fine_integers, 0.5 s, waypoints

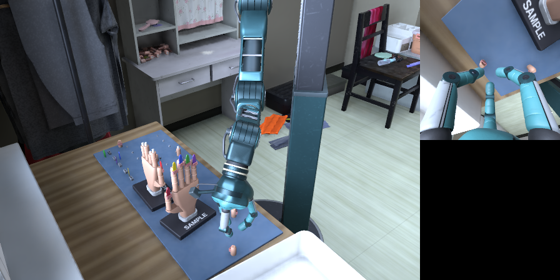R 66 588 89, 0 -1 -100, -26 -96 1, 26, tips 0 -22 152, 19 11 152, -18 11 153. Base. Camera -41 1267 783, 19 -82 -53, -98 -20 -4
6582,58809,8938,31026,-4146,92,2617,0,-2151,15222,1856,1071,15245,-1838,1061,15257,0,0,0

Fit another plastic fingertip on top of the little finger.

6216,60478,6624,31199,-3513,32,2590,0,-2088,15216,1893,1131,15160,-1782,1024,15179,-10,0,-3
